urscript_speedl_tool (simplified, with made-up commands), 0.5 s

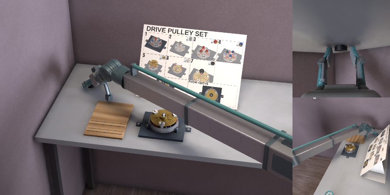R -243 1163 1746, -45 66 60, -80 0 -60, 46. Base. Camera 1185, 0 58 82, 100 0 0

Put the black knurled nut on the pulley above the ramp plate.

speedl(in_tool([0.001, 0.000, 0.001, 0.00, 0.00, 0.00]), a=5)
rq_move(255)
set_base([0.000, 0.000, 0.000])
